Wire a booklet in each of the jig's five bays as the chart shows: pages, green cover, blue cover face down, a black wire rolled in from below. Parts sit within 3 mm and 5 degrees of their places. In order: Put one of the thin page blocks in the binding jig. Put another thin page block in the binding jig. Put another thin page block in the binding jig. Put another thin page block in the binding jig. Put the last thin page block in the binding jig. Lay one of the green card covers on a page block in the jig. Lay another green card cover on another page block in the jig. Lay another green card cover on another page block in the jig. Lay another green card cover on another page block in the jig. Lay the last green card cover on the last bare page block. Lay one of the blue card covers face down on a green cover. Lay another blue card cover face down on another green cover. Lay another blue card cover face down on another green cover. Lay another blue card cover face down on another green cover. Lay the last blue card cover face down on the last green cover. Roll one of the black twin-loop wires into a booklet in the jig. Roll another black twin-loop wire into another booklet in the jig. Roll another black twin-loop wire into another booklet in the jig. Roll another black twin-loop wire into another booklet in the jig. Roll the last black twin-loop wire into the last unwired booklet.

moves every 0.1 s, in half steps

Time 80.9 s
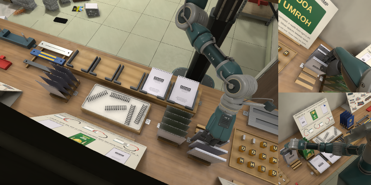C560 R568663295502600503462503408006t515536625i521557626m504557626r488558622l472560609e549615396

Rt500501500i500497500m500497500r500494500l500496500
Rt502517494i500492497m500496498r500494500l500494500
Rt504534483i499484492m501493495
Rt507545472i498478488m501490493r501493497
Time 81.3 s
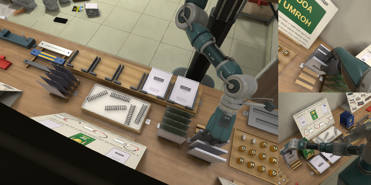C560 R568663295502600503462503408002t515538624i522555625m504556625r487555623l472554609e549615396

Rt506542474r501492496
Rt506542474i498476488m500488494r501491496l500498500
Ri497476488l501498500
Rt506541475
R502500501500502500500m502488494r502491496l501498499
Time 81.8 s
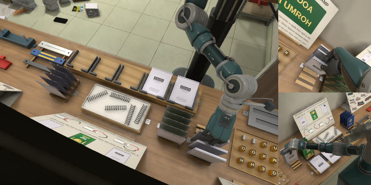C560 R568663295502600503462503407002t515539624i521555625m503555625r487555622l472553609e549615396

hold
R502498501
R501488503
R503474504
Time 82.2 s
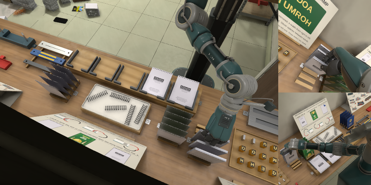C560 R568663295502600503462503408002t516539624i521555625m505555625r487555622l473552608e549615396

R504450506
R507426514500502500500
R512414535
R517416557t504541475i498474487r501495498
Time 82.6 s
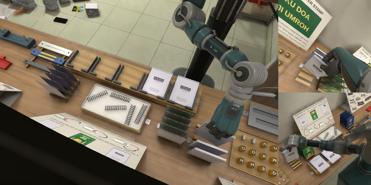C560 R568651297502600502462503408001t517539624i521557626m505554625r488552621l473551608e546614397

R514434582503490499500e458512528
R512452596507478499500
R500472598514460498500
R492486591519444498500t503540475i499473486m500490495
